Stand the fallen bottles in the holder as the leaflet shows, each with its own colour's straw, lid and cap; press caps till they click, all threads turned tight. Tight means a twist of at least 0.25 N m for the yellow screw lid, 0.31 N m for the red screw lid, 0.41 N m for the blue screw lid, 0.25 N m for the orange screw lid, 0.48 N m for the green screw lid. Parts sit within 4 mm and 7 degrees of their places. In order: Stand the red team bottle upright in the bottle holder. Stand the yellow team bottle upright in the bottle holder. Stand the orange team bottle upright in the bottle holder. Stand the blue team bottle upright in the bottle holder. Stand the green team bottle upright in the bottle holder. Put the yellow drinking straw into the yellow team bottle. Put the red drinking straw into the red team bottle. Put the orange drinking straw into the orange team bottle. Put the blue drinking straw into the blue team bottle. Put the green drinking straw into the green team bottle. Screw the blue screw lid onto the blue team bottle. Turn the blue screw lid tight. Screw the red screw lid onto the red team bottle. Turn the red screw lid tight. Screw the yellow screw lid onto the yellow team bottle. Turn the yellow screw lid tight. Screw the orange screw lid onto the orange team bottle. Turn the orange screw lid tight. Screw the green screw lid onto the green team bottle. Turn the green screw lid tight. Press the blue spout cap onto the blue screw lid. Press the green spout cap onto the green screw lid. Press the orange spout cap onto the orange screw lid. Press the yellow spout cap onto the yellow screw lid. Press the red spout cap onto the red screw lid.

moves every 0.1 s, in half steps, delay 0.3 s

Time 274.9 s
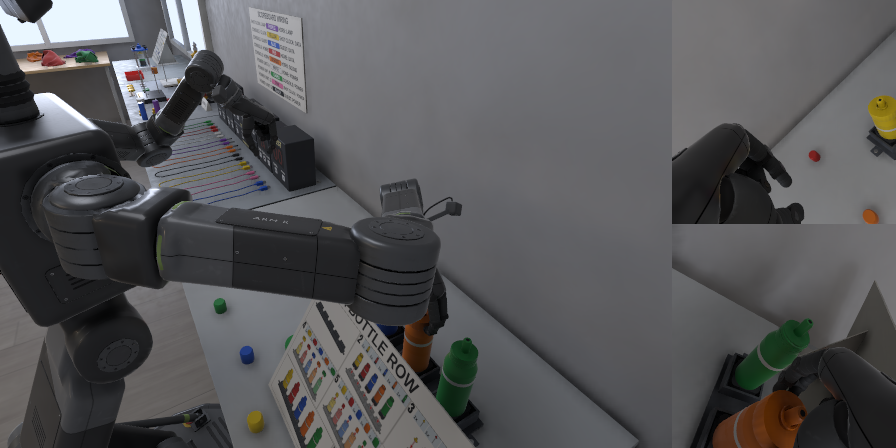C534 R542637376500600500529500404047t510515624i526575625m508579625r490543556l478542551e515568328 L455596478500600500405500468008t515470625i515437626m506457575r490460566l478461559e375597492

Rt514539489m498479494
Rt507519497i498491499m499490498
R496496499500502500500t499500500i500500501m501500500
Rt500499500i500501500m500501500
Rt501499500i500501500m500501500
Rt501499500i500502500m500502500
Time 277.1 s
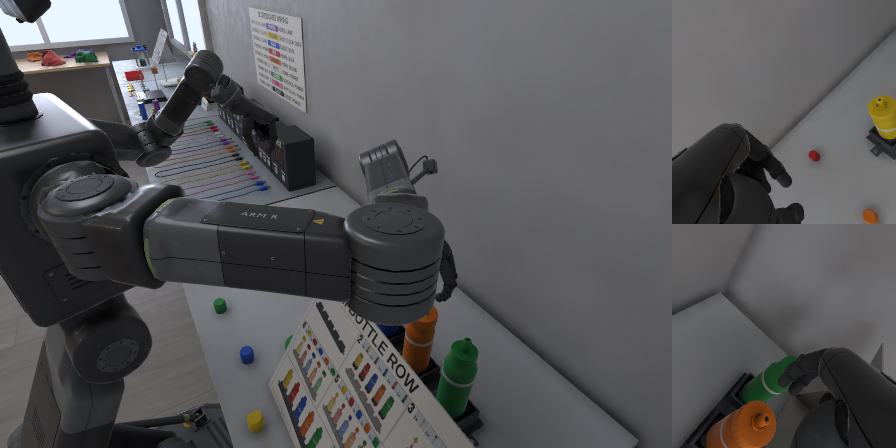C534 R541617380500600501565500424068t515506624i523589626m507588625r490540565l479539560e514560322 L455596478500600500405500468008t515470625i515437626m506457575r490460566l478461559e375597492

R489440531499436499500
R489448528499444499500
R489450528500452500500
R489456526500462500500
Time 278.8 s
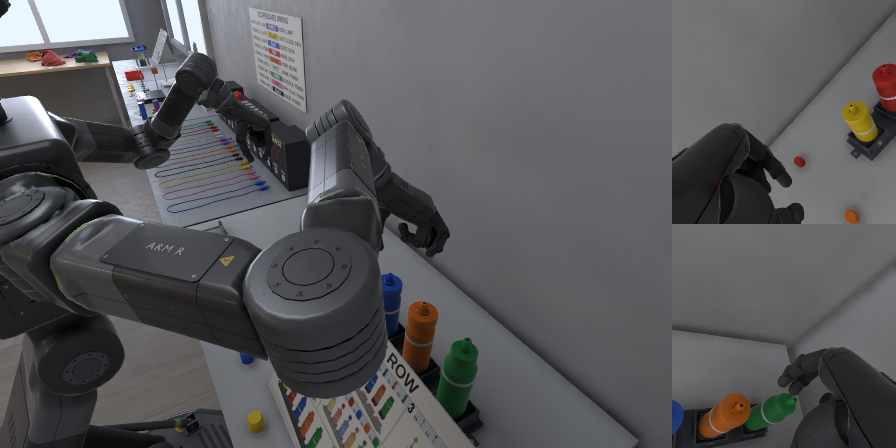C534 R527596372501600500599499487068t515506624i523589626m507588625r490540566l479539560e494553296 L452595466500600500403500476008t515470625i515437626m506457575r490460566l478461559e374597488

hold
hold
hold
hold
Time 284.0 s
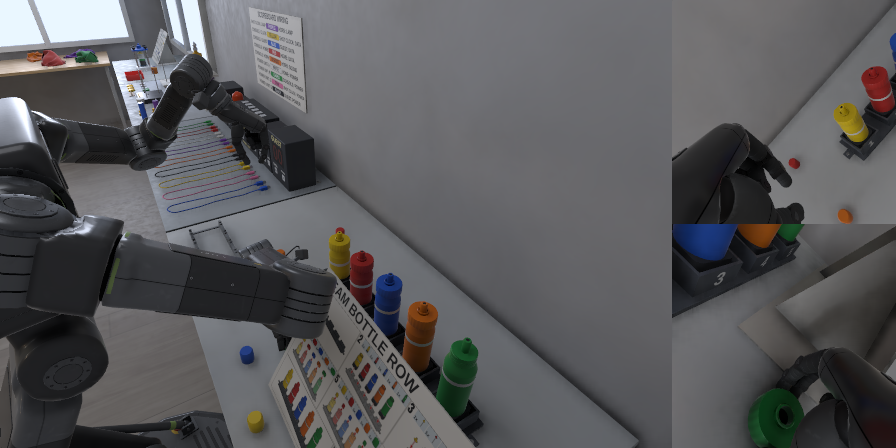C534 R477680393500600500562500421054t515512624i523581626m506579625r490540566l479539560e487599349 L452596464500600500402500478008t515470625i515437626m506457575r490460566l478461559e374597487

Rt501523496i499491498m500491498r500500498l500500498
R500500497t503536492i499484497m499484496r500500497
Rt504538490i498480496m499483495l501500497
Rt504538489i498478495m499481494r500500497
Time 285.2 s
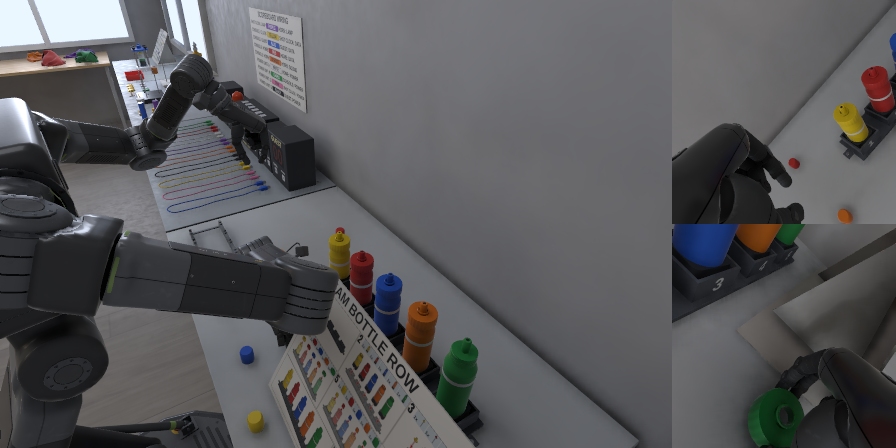C534 R478675394500600500562500422048t515515624i524578625m506577625r491540559l479540554e488596349 L452596464500600500402500478008t515470625i515437626m506457575r490460566l478461559e374597487

R558396568498478499500r500501499l500501499e513414535
R563396572498476499500e509404537
R570398560500474500500e506416525
R581398543500474500500r500502499e510422497
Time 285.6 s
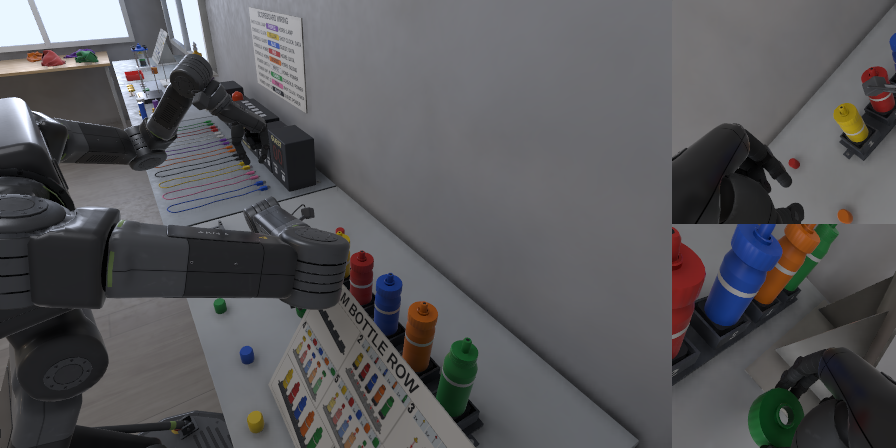C534 R486654403500600500570500428048t515515624i524578625m506577625r490541557l479541552e492584351 L452596464500600500402500478008t515470625i515437626m506457575r490460566l478461559e374597487

R589408509500474500500
R598420473501472498500
R599436435501472498500
R593454408500470500500e521468376
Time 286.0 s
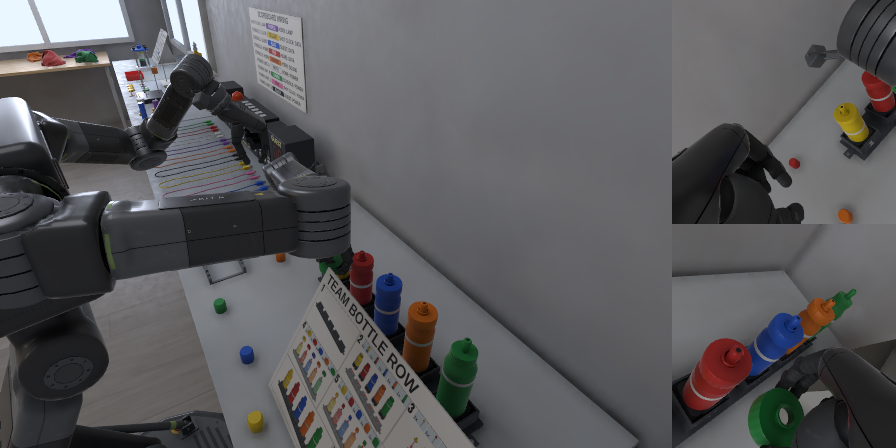C534 R500634415500600500581500441048t515515624i524578625m506577625r490542556l478541551e494567356 L452596465500600500402500478008t515470625i515437626m506457575r490460566l478461559e374597487

R582472392500470500500e511474369
R579480384500470500500e502488362
R576484384500472500500
R576480384500474500500
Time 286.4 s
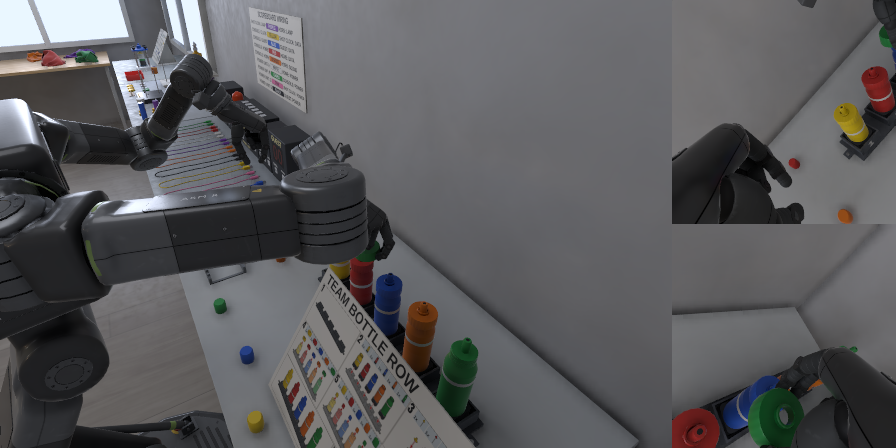C534 R519621406500600500591500458048t515515624i524578625m506577625r490543556l478541551e498558339 L452596464500600500402500478008t515470625i515437626m506457575r490460566l478461559e374597487

R573484384500474500500
R574484383500474500500
R572488389501478498500
R566494397500482497500e463502420
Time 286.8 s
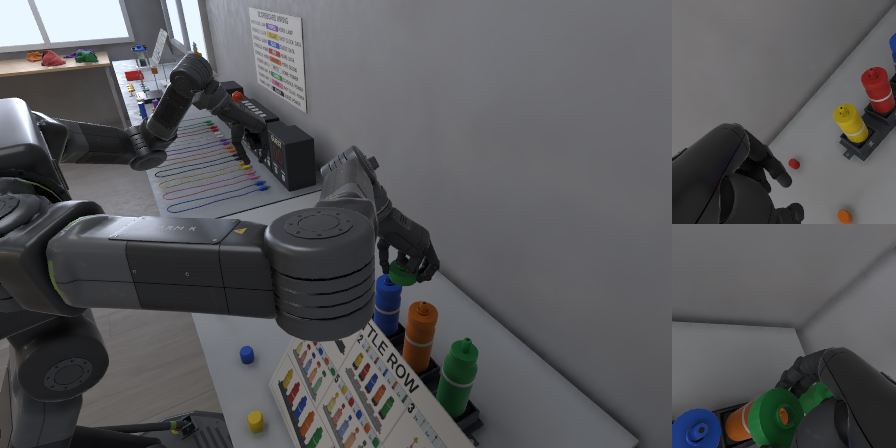C534 R534618383500600500597500476048t515515624i524578625m506577625r490543556l478541551e497556312 L452595464500600500402500478008t515470625i515437626m506457575r490460566l478461559e374597487

R551506418498484499500
R536520442498488499500
R519526466500492500500
R507516485
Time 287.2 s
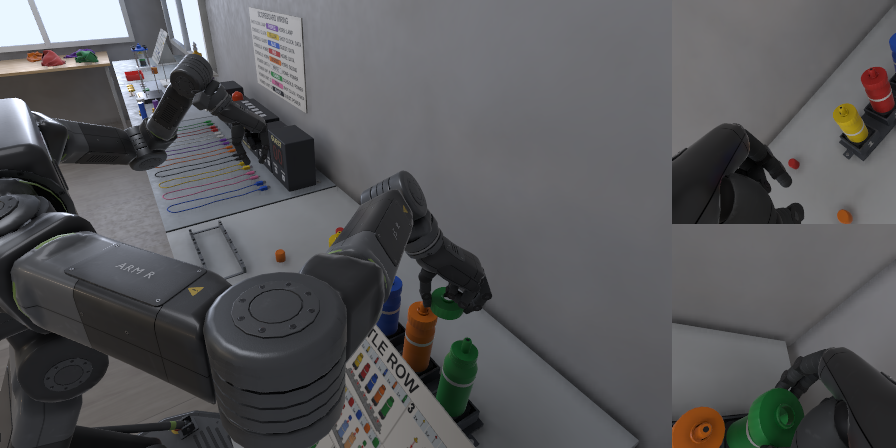C534 R549616361500600500600500491048t515515624i524578625m506577625r490543556l478541551e489558292 L452595464500600500402500478008t515470625i515437626m506457575r490460566l478461559e374597487

hold
hold
hold
hold
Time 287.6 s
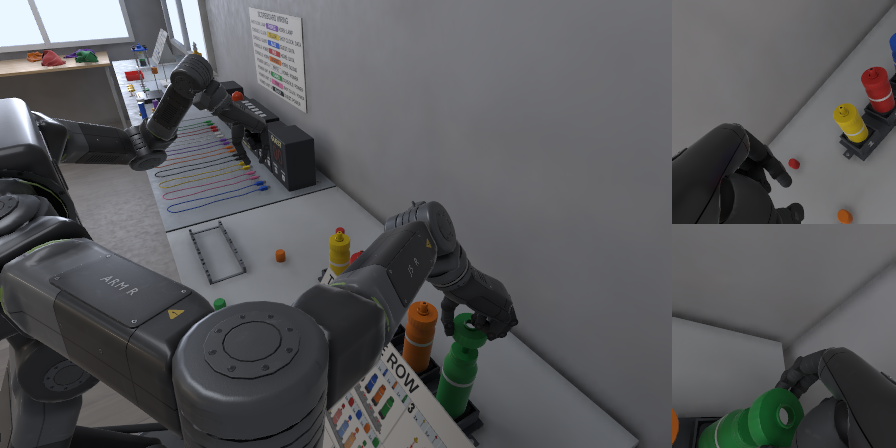C534 R554621352500600499600500498048t515515624i524578625m506577625r490543556l478541551e487559287 L452596464500600500402500478008t515470625i515437626m506457575r490460566l478461559e374597487

hold
R496496502
hold
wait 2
R499498502497500500500
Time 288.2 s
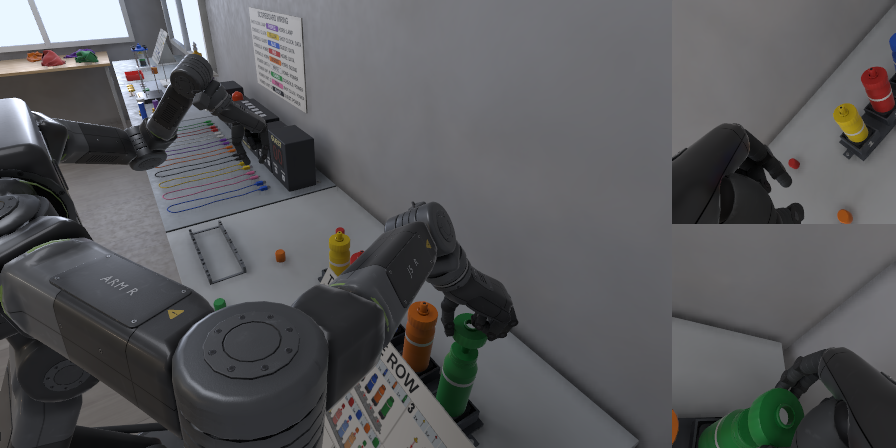C534 R554621352500600500600500498048t515515624i524578625m506577625r490543556l478541551e487559287 L452596464500600500402500478008t515470625i515437626m506457575r490460566l478461559e374597487

R499502502494500501500
R498516503
R496530502
R497538500
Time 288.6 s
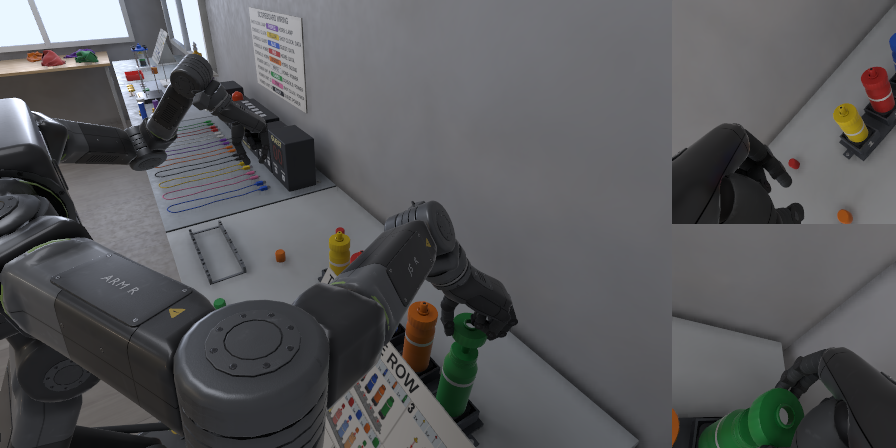C534 R554621352500600498600500498048t515515624i524578625m506577625r490543556l478541551e487559287 L452595464500600500402500478008t515470625i515437626m506457575r490460566l478461559e374597487

R497534498
R498528499
R497524500
R497520500
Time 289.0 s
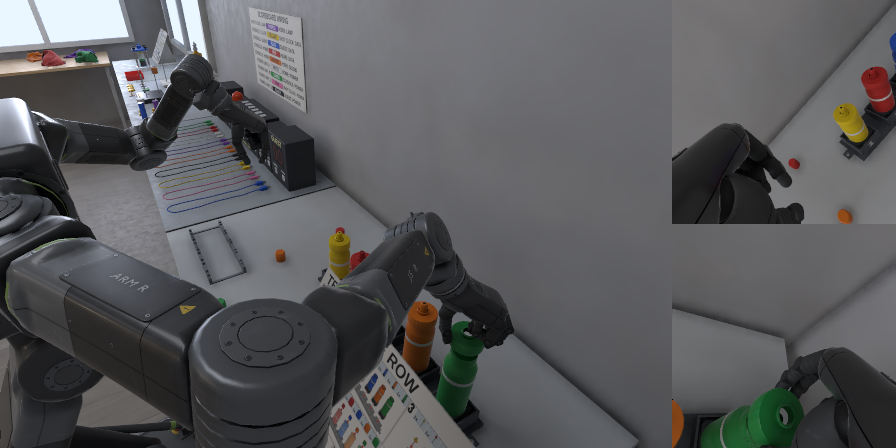C534 R554627353499600497600501498048t515515624i524578625m506577625r490543556l478541551e488560289 L452596464500600500402500478008t515470625i515437626m506457575r490460566l478461559e374597487

R496516502500504500500
R497508500500522500500
R497502500500546500500
R497498500500572500500e527498557
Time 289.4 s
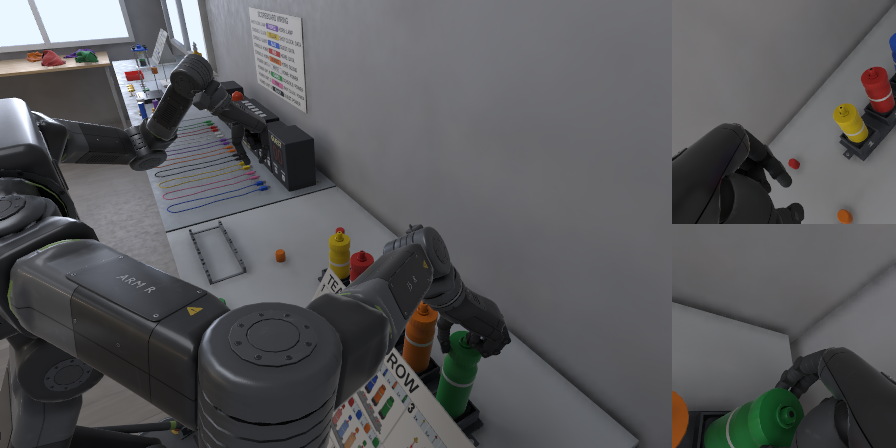C534 R554632352499600497600501497048t515515624i524578625m506577625r490543556l478541551e488562289 L452596464500600500402500478008t515470625i515437626m506457575r490460566l478461559e374597487

R496498502500590500500
R496498502498598499500t505539489m499481494
R497498500499602502500e528508591
R496498499499602502500
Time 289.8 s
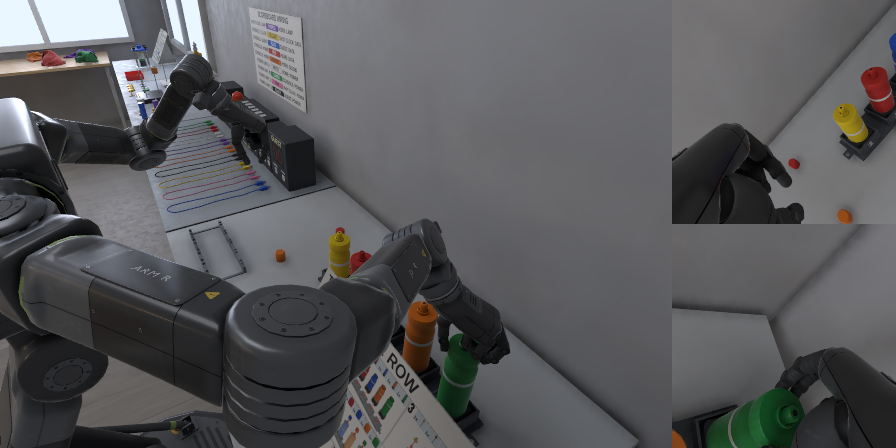C534 R554633352498600498593501463048t514515624i524578625m506577625r490543556l478541551e491562295 L452595464500600500402500478008t515470625i515437626m506457575r490460566l478461559e374597487

R496498499500602500500
R494498501500602500500
R494498501500602500500
R497498500499598502500
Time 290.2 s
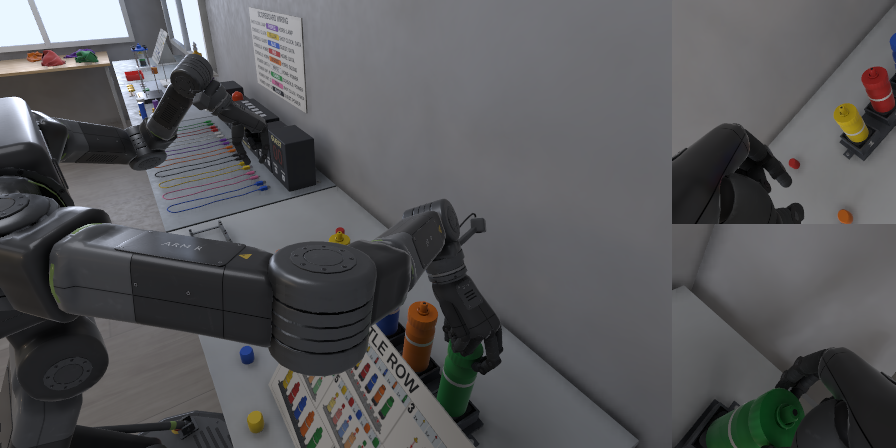C534 R554633352497600499549501413048t514515624i524578625m506577625r490543556l478541551e497564311 L452596464500600500402500478008t515470625i515437626m506457575r490460566l478461559e374597487

R497498500499592502500
R494498501500562500500t506539488m500481493
hold
hold
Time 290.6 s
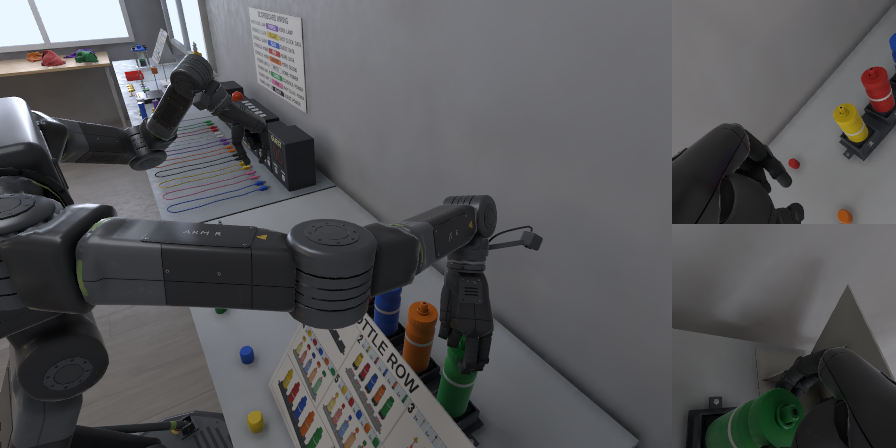C534 R554633352497600501483501401048t514515624i524578625m506577625r490543556l478541551e498568328 L452596464500600500402500478008t515470625i515437626m506457575r490460566l478461559e374597487

R497498498500500500500
hold
hold
hold
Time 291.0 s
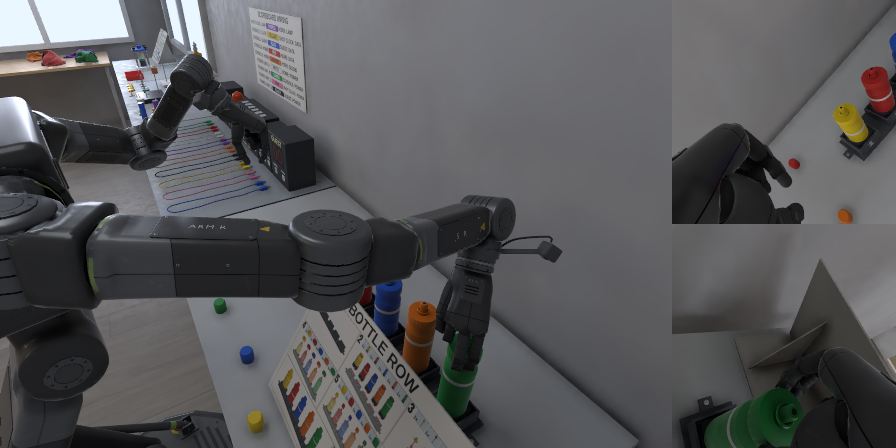C534 R554633353497600502464501407048t516515624i524578625m506576625r490543556l478541551e498570336 L452595464500600500402500478008t515470625i515437626m506457575r490460566l478461559e374597487

R497498500497498498500t501523496i499488499m500490498
R498498499495498493500t500502500i500499500m500499500e501490498
R498498499497498495500t500499500i500501500m500501500
R497498500498496499500t500499500i500501500m500501500
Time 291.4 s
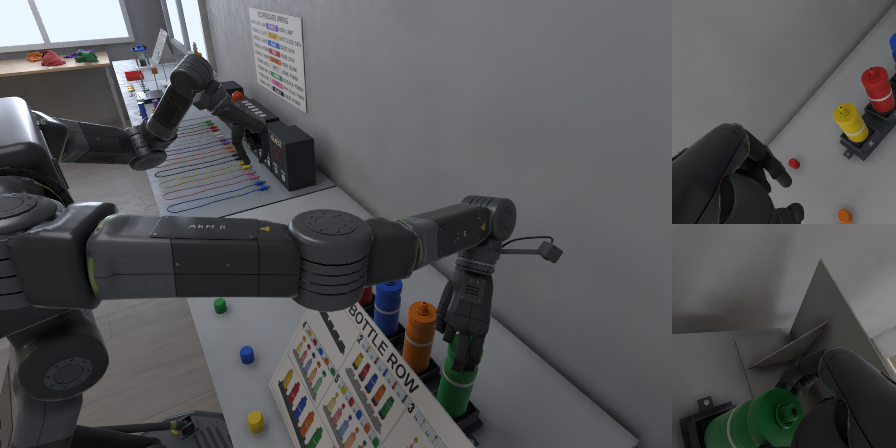C534 R554633353497600502464501407048t517515624i524578625m506576625r490543556l478541551e498571336 L452596464500600500402500478008t515470625i515437626m506457575r490460566l478461559e374597487

R497498500500492500500t500499500i500502500m500502500
R497498500500484500500t500498500i500502500m500502500
R498498499500468500500t499493500i500507500m500507500r500499502l500499502
R498496499500448500500t499496500r500498506l500498505
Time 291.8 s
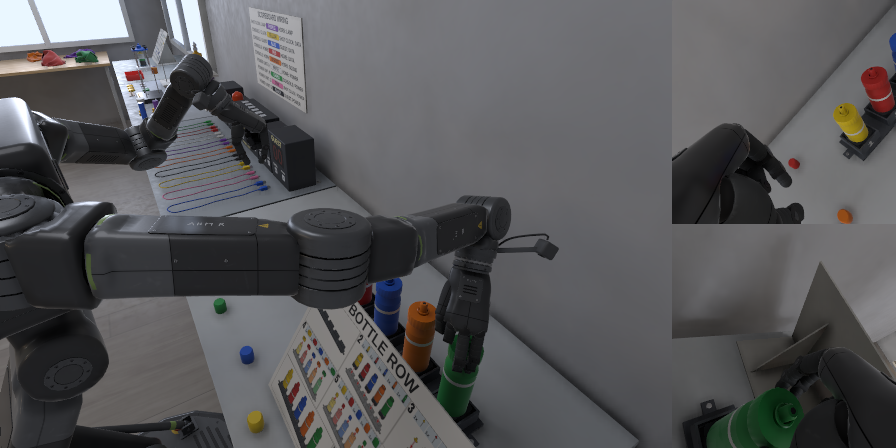C534 R554633353500600500466500406053t517512624i524580625m506579625r490543556l478541551e498569336 L452596464500600500402500478008t515470625i515437626m506457575r490460566l478461559e374597487

R498496499500420500500t499499500i500503500m500503500r500499505l500499504
R496496499500400500500i500499500r500499503
R496496499500388500500i500498500r500498504l500500502
R496496499501386498500e483478398
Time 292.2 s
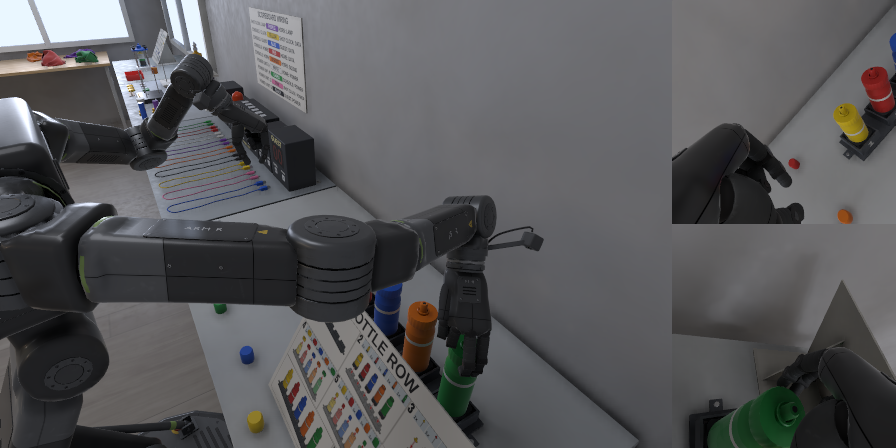C534 R554633353500600500492500400064t516507625i524587626m506585625r490541560l478540554e498568330 L452596464500600500402500478008t515470625i515437626m506457575r490460566l478461559e374597487

R497498500501386498500
R496498502500384500500t500501500r500500502l501500502
R496498502500384500500e466488404
R497496500502384501500r500501501
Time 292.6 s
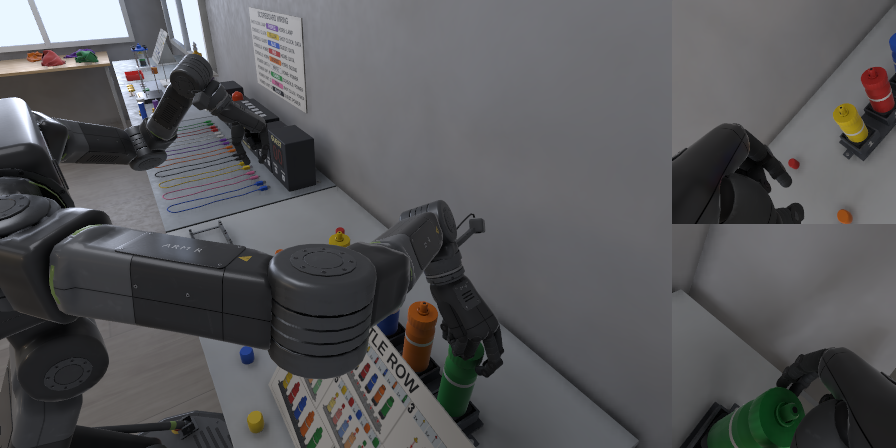C534 R554633352500600500562500422062t515508625i524585626m506585625r490539564l478540557e497564311 L452595464500600500402500478008t515470625i515437626m506457575r490460566l478461559e374597487

R497496500502386501500l500499501
R498496499502388501500
R497498500503402500500e476496459
R500496500503420500500
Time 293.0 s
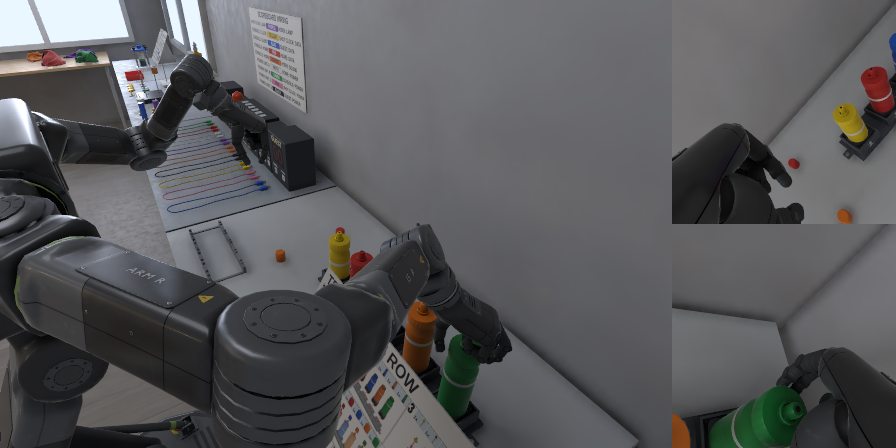C534 R554633353499600499599501490061t516509625i524585626m506585625r490540566l479540559e490562293 L452596464500600500402500478008t515470625i515437626m506457575r490460566l478461559e374597487

R500496500503430500500
R500498500501434498500
R498496499501434498500
R498496499500434500500
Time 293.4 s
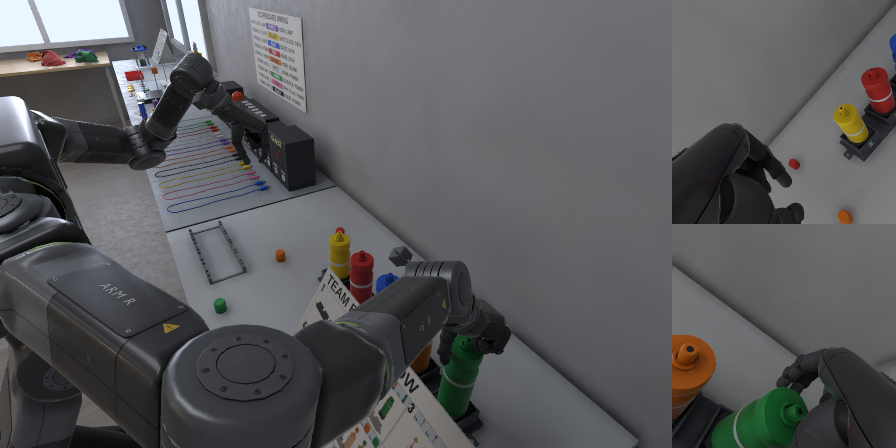C534 R554633353499600499586501551061t516509625i524585626m506585625r490540566l478539559e485561283 L452595464500600500402500478008t515470625i515437626m506457575r490460566l478461559e374596487

R498496499500432500500
R499496502500424500500e517534531
R498496503501416498500
R496498502500408500500e532544566
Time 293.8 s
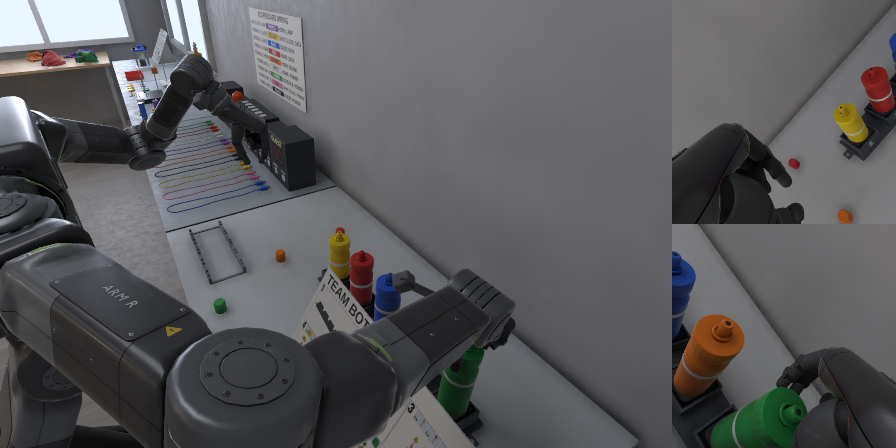C534 R554633352499600499555501583061t516509625i524585626m506585625r490540566l478539559e485562284 L452596464500600500402500478008t515470625i515437626m506457575r490460566l478461559e374597487

R497496500500400500500
R496498502500406500500
R496496502500430500500
R496496502500454500500
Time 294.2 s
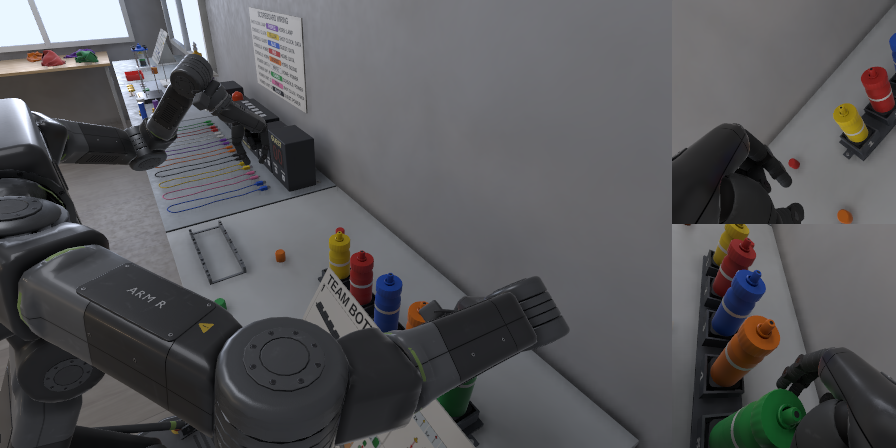C534 R554633352500600499501501600061t516509625i524585626m506585625r490540566l478539559e489569292 L452596464500600500402500478008t515470625i515437626m506457575r490460566l478461559e374597487

R497496498498468499500
R497496498498470499500
R498496499497470500500
R497498500497470500500
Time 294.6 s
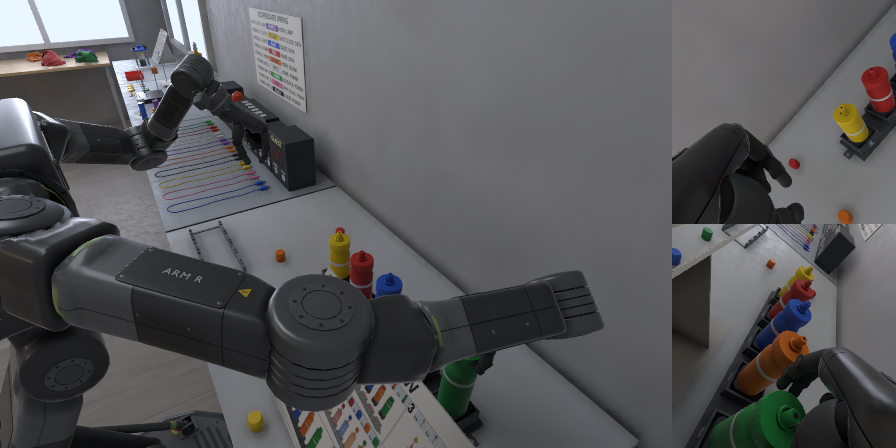C534 R554633353500600501458499591061t516509625i524585626m506585625r490540566l478539559e495573309 L452596464500600500402500478008t515470625i515437626m506457575r490460566l478461559e374597487

R495498503498476499500e507502617
R493496502500486500500e498498600
R490496503500494500500
hold
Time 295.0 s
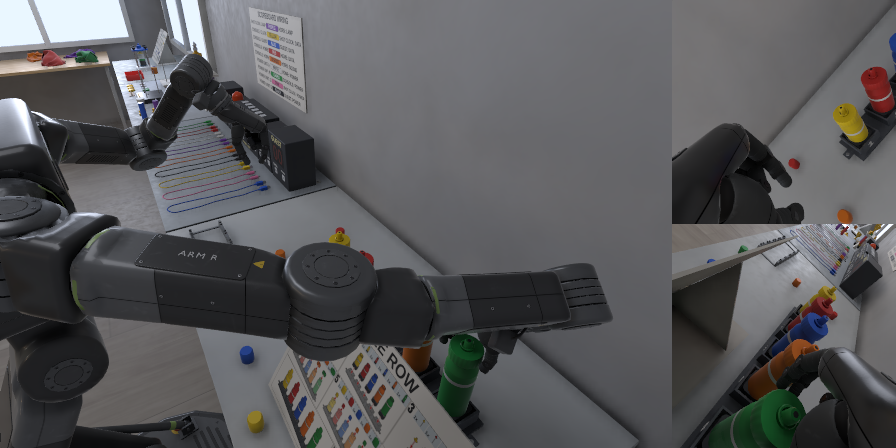C534 R554633352500600500441500581061t516509625i524585626m506585625r490540566l478539559e498573323 L452596464500600500402500478008t515470625i515437626m506457575r490460566l478461559e374597487

hold
hold
hold
hold
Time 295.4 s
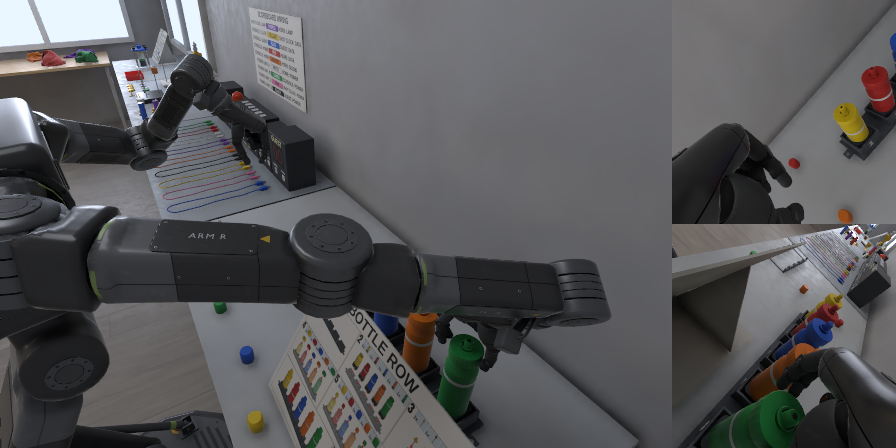C534 R554633353500600500437500578061t516509625i524585626m506585625r490540566l478539559e498573336 L452596464500600500402500478008t515470625i515437626m506457575r490460566l478461559e374597487

hold
R494498501
hold
R494496501
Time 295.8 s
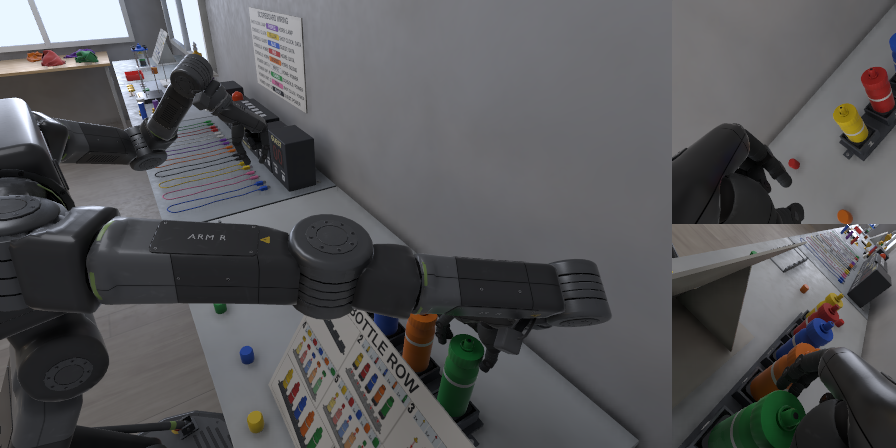C534 R554633352500600500437500578061t516509625i524585626m506585625r490540566l478539559e498573336 L452596464500600500402500478008t515470625i515437626m506457575r490460566l478461559e374597487

hold
hold
R497498500500502500500t499503500i500497500m500497500e503502451
R494498501500504500500t499505500i500495500m500495500e504500417
Re500500429
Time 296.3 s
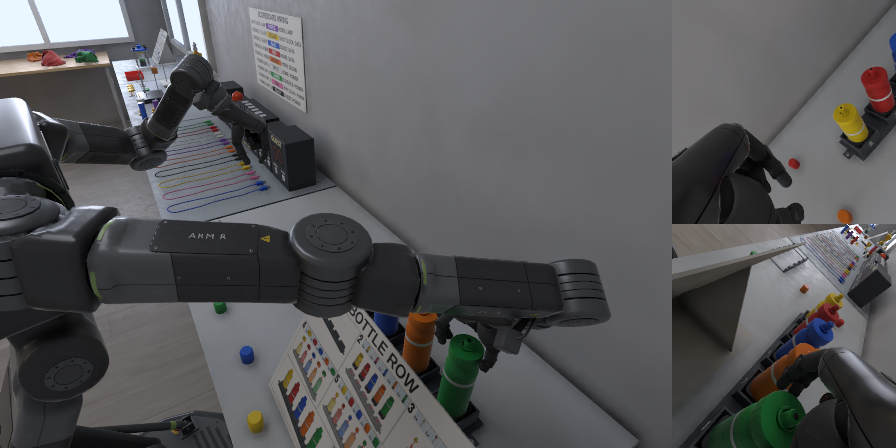C534 R554633352500600500437500578061t516509625i524585626m506585625r490540566l478539559e498573336 L452596464500600500402500478008t515470625i515437626m506457575r490460566l478461559e374597487

Rt500504500i500495500m500495500
Rt500499500i500495500m500495500
R496494502i500495500m500501500
Rt500501500i500499500m500501500
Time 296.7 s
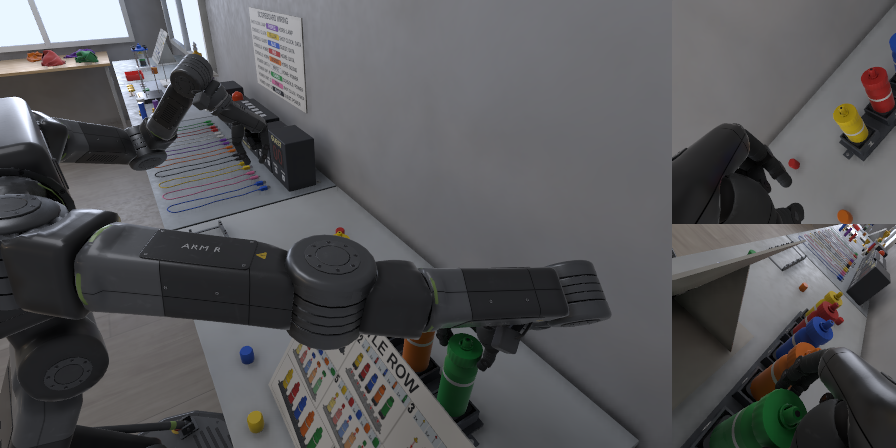C534 R554633352500600500439500579053t515513625i524580626m506580625r490540566l478539559e498573325 L452596464500600500402500478008t515470625i515437626m506457575r490460566l478461559e374597487

Rt501518498i499494499m500493499r500500499l500500499
Rt502530495i499488498m500486497r500500498l501500498
Rt501512499i499494499m500494499r500500499l500500499
Rt500496500i500500501m500502500r500500501l500500501
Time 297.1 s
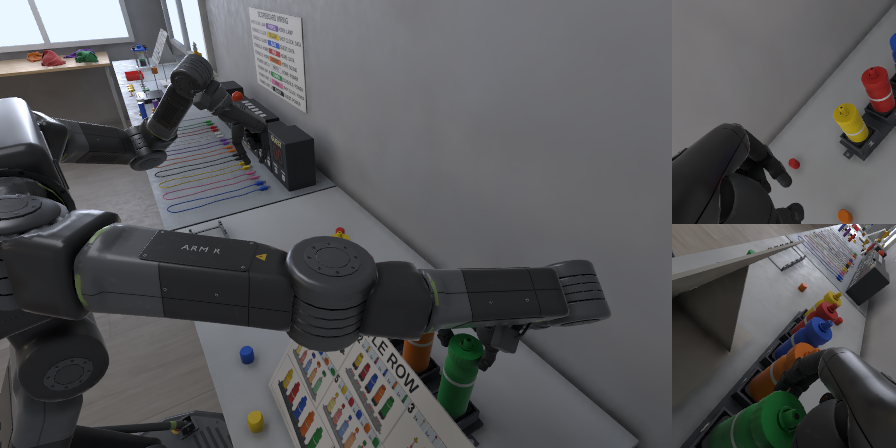C534 R554633353500600500439500579052t514511625i524577626m506580625r490540566l478539559e498573325 L452596464500600500402500478008t515470625i515437626m506457575r490460566l478461559e374597487

Rt500495500i500501500m500503500
Rt500495500i500502500m500503500
Rt500496500i500503500m500503500
Ri500503500m500503500
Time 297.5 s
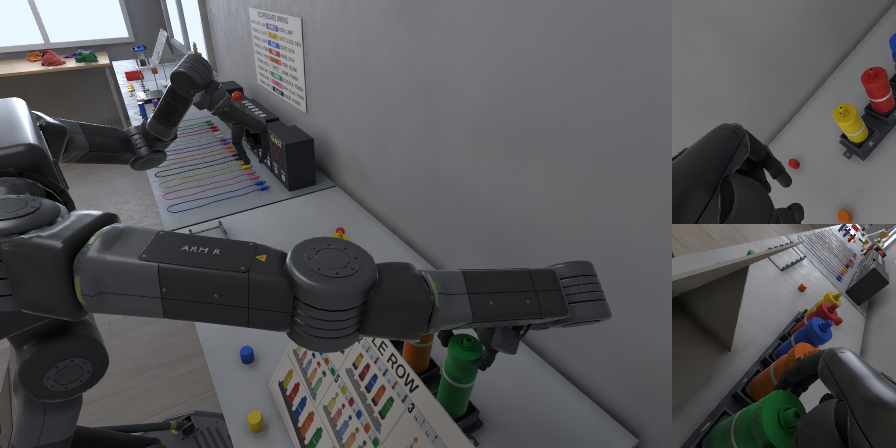C534 R554633352500600500439500579052t515512625i524578626m506579625r490540565l478539559e498573325 L452595464500600500402500478008t515470625i515437626m506457575r490460566l478461559e374597487

Rt501500500i500506500
Rt501504500i500495499m500496500
R496496502500502500500t500505500i500495500
R496496502500504500500t500505500i500495500m500495500
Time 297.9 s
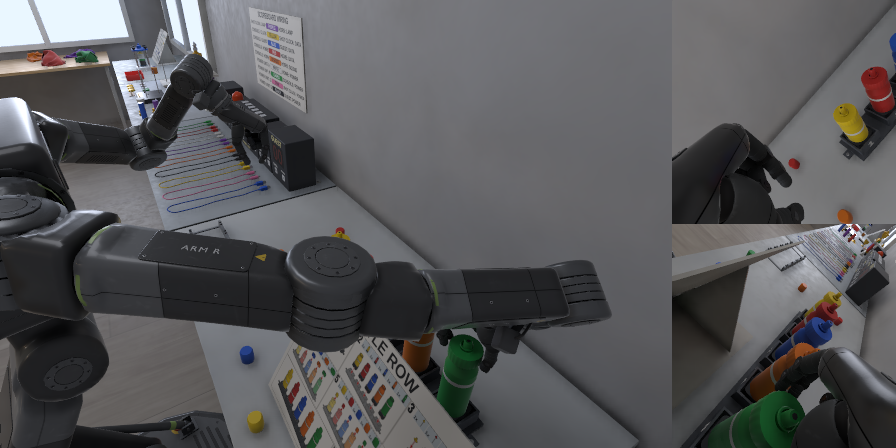C534 R554633353500600500439500579060t515507625i524581626m506583625r490540566l478539559e498573325 L452596464500600500402500478008t515470625i515437626m506457575r490460566l478461559e374597487

R497498500500508500500t500505500i500495500m500495500
R496498499500512500500t500499500i500499500m500495500
R496498499500522500500t500508499i499495499m500497499
R497498498498538499500t502524497i498489498m500491498r500500498l501501498
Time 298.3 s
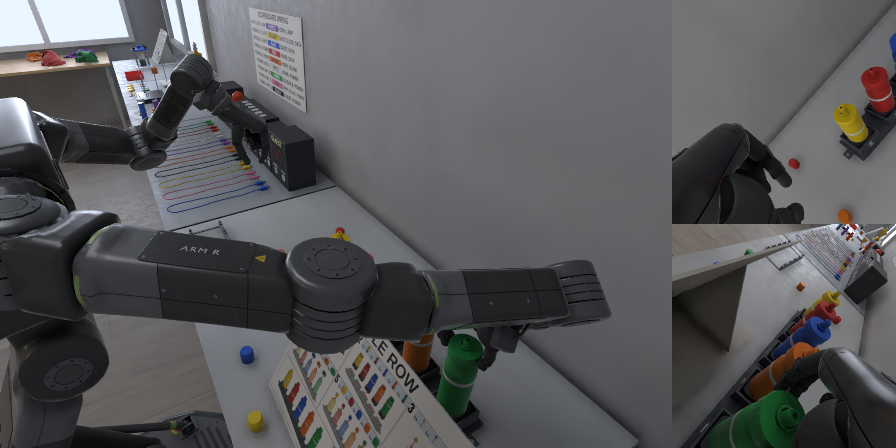C534 R554633353500600500440500580052t515511625i524577626m506579625r490540566l478539559e498573324 L452596464500600500402500478008t515470625i515437626m506457575r490460566l478461559e374597487

R498498499500562500500t504538491i498483496m499485495r500500497
R497496500501582498500t505539489i498481495m499482494l501500497
R496496499501598498500t505540489i498478495m499480494r500500497l500500498
R496496499501604498500r500500497l500500498e457474393
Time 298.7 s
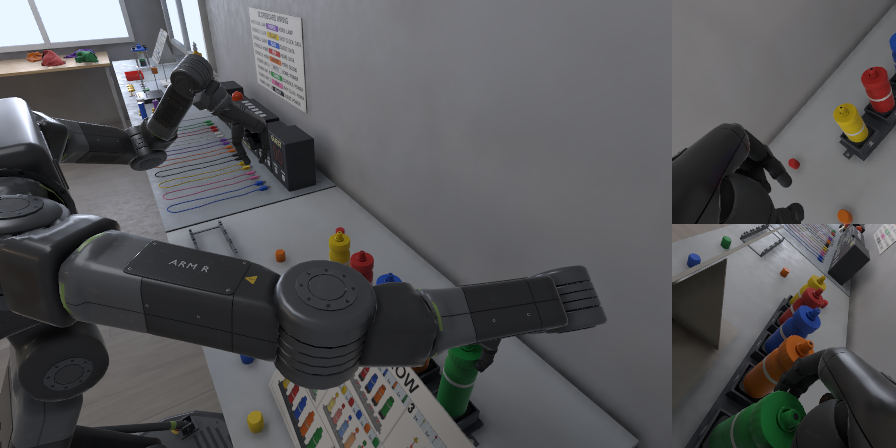C534 R554633353500600499456501590049t514513624i524575625m507577625r490540565l479539558e496573314 L452596464500600500402500478008t515470625i515437626m506457575r490460566l478461559e374597487

R497496500501598498500r500500497l500500498
R497498500501586498500t505540488r500500497l500501498
R497498500500578500500
R497498500500574500500r499501497l500501498
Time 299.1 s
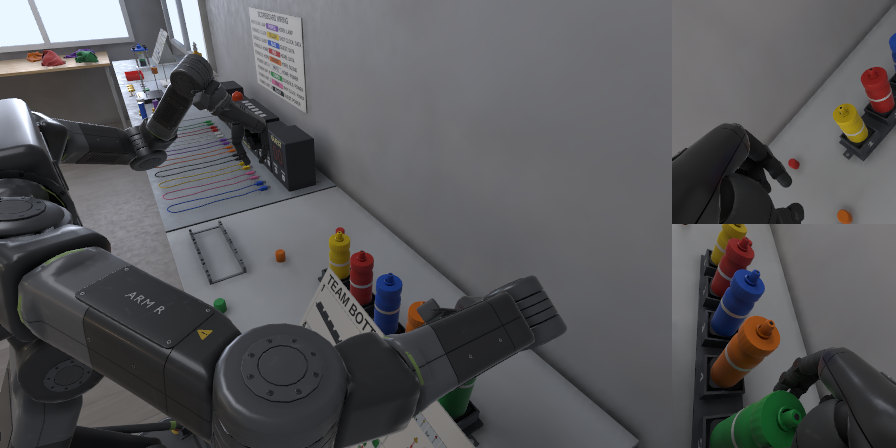C534 R554633353500600499519501598048t514513625i524575625m506577625r491540561l479540555e489570291 L452596464500600500402500478008t515470625i515437626m506457575r490460566l478461559e374597487

R497498500500574500500
R497498500500572500500
R496498499500572500500r500501499l500501498
R497498500498578499500
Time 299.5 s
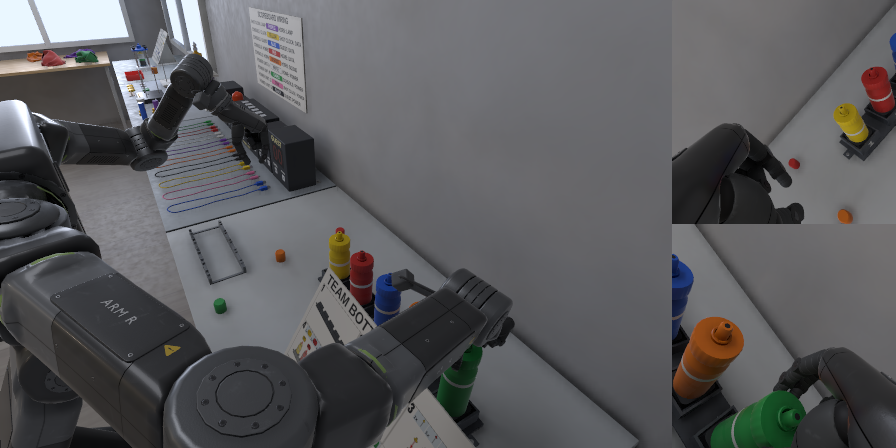C534 R554633353500600500566500575048t514514625i525575626m506577625r490541558l478541553e484566283 L452595464500600500402500478008t515470625i515437626m506457575r490460566l478461559e374597487

R497498500498586499500
R499498502499596502500r500502499
R499498502499606502500
R499498502499612502500
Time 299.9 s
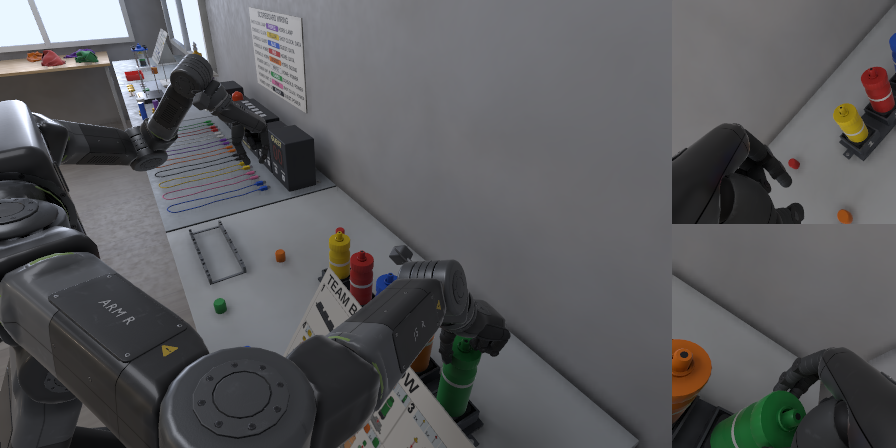C534 R554633353500600500594499533048t514514625i525575626m506577625r490541556l478542551e484566282 L452595464500600500402500478008t515470625i515437626m506457575r490460566l478461559e374597487

R497498500499614502500e541512591
R494498501499614502500
R494498501499616502500
R494498501499616502500e529518609
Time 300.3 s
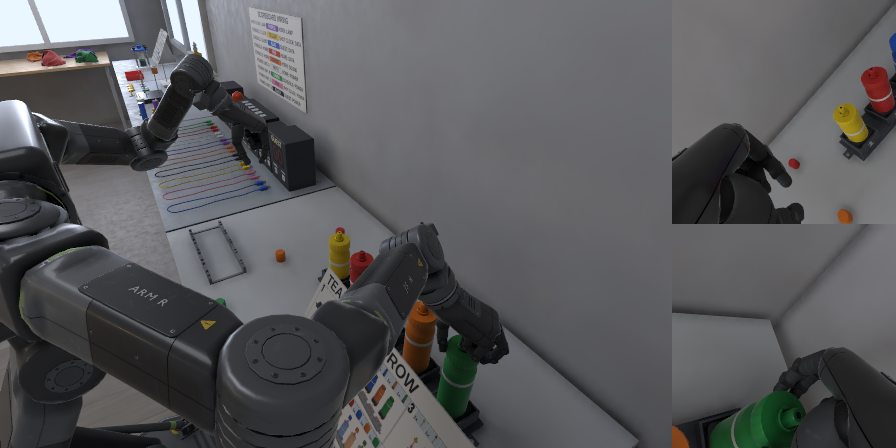C534 R554634353501600501593500464048t514514625i525575626m506577625r490543556l478542550e490568292 L452596464500600500402500478008t515470625i515437626m506457575r490460566l478461559e374597487

R494498501499614504500
R494498501500614503500
R493498502500612503500
R493498502499594502500
